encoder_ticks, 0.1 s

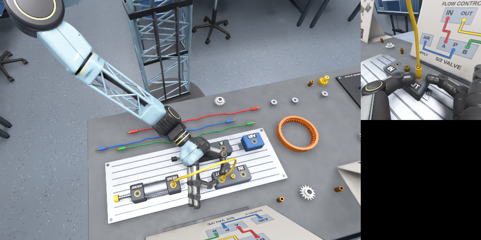R joints 61 94 41 104 -58 -35 53, 781 -85 61, 86 38 -34, 41 -91 0, 22, tips 0 -24 157, 30 124 157, 0 21 160, -30 125 157. Torso joints 774. Base. Camera 906 -272 781, -48 18 -86, 37 93 -2
2741,3121,2516,3228,1394,1646,2651,22,0,-24,157,30,124,157,0,21,160,-30,125,157,774,0,0,2048

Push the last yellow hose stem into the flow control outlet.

2741,3122,2515,3228,1394,1645,2650,22,0,-24,158,30,125,157,0,21,160,-30,124,158,774,0,0,2048
